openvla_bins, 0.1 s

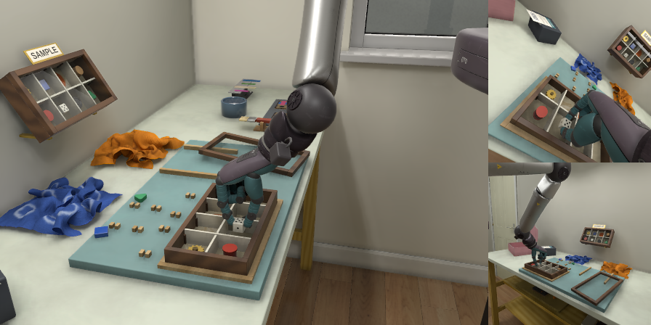R -9 99 801, 0 91 41, -96 -11 24, 7, tips 15 31 125, 15 61 126, 7 45 65, -10 42 58, -22 41 53. Base. Camera 1309, -1 -91 -41

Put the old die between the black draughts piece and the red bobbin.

128 131 129 128 128 128 0 128 128 128 128 128 128 128 128 128 128 128 128 128 128 128 128 128 128
